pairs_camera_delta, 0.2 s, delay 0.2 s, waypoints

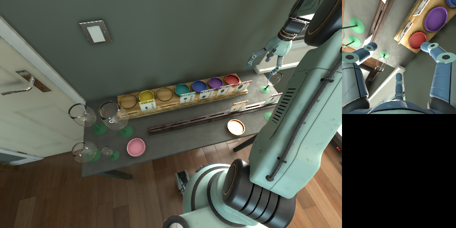R 455 -239 682, 0 46 89, -31 -84 44, 105, tips 0 -61 147, 52 30 147, -53 30 147. Base. Head -14 62. Camera 717, 0 -47 -88

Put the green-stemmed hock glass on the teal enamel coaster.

position x=+50 y=+61 z=-55 rotation rx=-0.5 ry=-0.7 rz=-1.3 grip=+1 thumb thumb_x=+0 thumb_y=+0 thumb_z=+0 index index_x=+0 index_y=+0 index_z=+0 middle middle_x=-1 middle_y=+0 middle_z=+0 | base forward=+0 left=+0 turn_left=+0.0 | head pan=+0.1 tilt=+0.0
